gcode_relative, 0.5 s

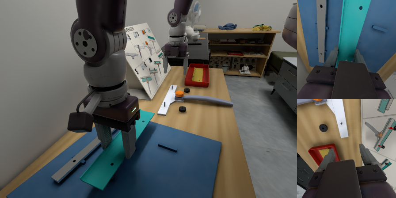R 470 -259 70, 0 0 -100, 99 14 0, 80. L 442 234 58, 1 0 -100, -100 -4 -1, 50. Base. Camera 261 425 314, 40 -78 -48, -90 -44 -4

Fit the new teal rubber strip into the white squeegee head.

T1 G91 G1 X-0.1 Y-0.3 Z-0.1
T2 G91 G1 X7.0 Y-134.4 Z-1.1 A0.1 B0.3 C4.7 S42.6
